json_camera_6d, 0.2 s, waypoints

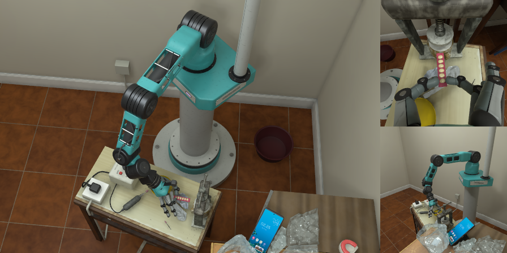R -52 286 1836, 64 56 53, -24 79 -56, 10, tips 0 -15 108, 19 75 116, 0 10 109, -19 75 116. Camera 2391, 2 -51 -86
{"arm": {"position": [-0.052, 0.286, 1.836], "rotation": [0.733, -0.227, -0.641, -0.242, 0.794, -0.557], "gripper": 0.010, "thumb": [0.000, -0.015, 0.108], "index": [0.019, 0.075, 0.116], "middle": [0.000, 0.010, 0.109], "ring": [-0.019, 0.075, 0.116]}}

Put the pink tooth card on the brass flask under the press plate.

{"arm": {"position": [-0.045, 0.297, 1.850], "rotation": [0.721, -0.212, -0.660, -0.271, 0.790, -0.550], "gripper": 0.000, "thumb": [0.000, -0.012, 0.106], "index": [0.019, 0.075, 0.117], "middle": [0.000, 0.005, 0.107], "ring": [-0.019, 0.075, 0.117]}}
